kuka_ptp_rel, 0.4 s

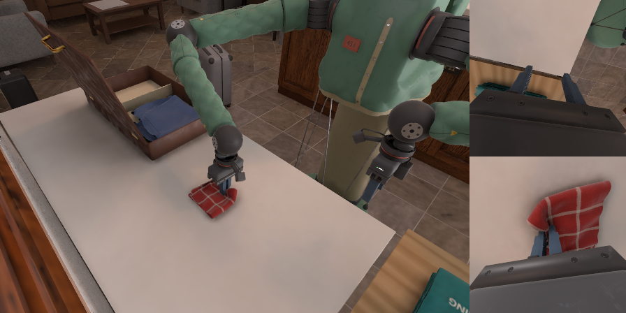R joints 81 36 -102 106 74 -75 -16, 727 -78 16, 7 0 -100, 100 -2 7, 7. L joints 113 67 -120 136 85 -76 -23, 550 297 190, 7 0 -100, -100 1 -7, 59. Torso joints 684. Base. Camera 1146 394 736, -52 -53 -67, -72 69 1

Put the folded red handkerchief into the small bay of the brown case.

R: PTP_REL {A1 0.10, A2 0.12, A3 0.11, A4 0.08, A5 0.11, A6 -0.12, A7 -0.08}
R: GRIP(6.0)
